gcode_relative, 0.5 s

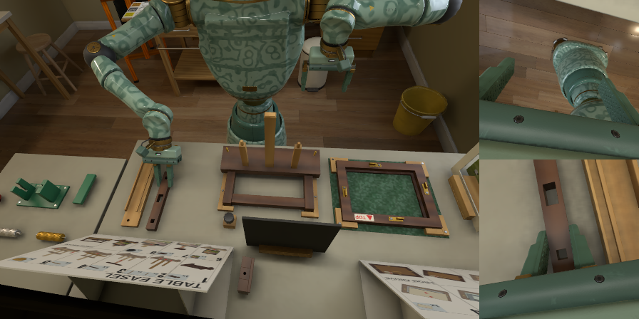R 600 -234 868, 57 0 -82, 0 -100 0, 27. L 327 251 1044, 0 0 -100, 0 -100 0, 110. Base. Camera 991 116 1584, -57 -13 -81, -12 99 -8

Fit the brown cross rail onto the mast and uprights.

T1 G91 G1 X0.3 Y0.4 Z7.3 A0.0 B0.0 C0.0 S17.1
